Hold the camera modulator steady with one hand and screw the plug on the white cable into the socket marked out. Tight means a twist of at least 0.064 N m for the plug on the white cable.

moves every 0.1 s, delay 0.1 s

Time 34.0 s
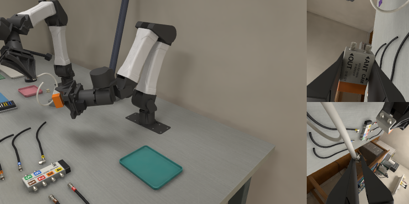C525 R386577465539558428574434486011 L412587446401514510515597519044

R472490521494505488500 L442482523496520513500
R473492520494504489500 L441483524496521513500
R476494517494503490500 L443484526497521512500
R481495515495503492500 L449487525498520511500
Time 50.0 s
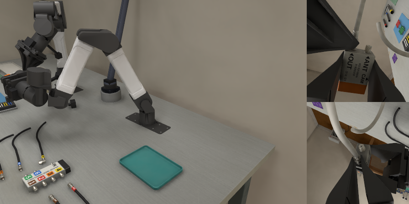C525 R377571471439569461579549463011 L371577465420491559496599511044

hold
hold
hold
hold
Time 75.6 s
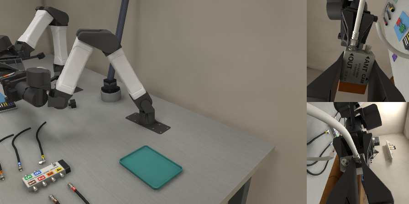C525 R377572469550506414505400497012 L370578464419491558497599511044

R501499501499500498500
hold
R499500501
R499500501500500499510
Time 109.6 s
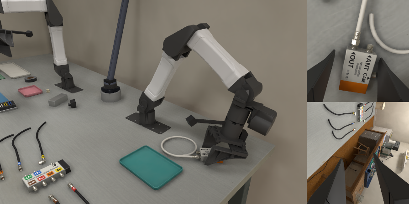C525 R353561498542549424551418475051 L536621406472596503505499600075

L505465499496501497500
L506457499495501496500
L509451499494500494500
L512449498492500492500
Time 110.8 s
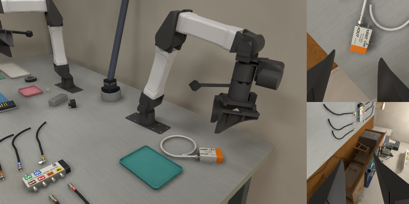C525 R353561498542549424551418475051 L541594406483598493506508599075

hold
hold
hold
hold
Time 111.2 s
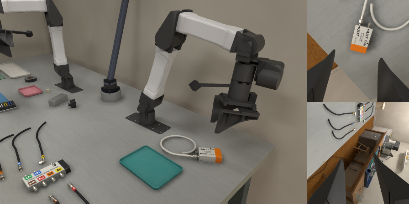C525 R353561498542549424551418475051 L541594406483598493506508599075

hold
hold
hold
hold
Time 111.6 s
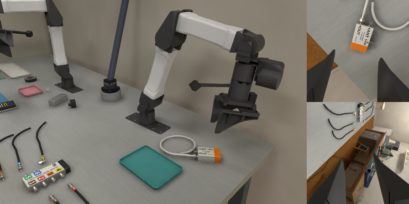C525 R353561498542549424551418475051 L541594406483598493506508599075

hold
hold
hold
hold
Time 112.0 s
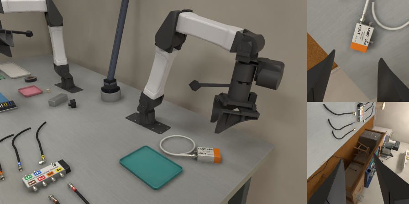C525 R353561498542549424551418475051 L541594406483598493506508599075

done
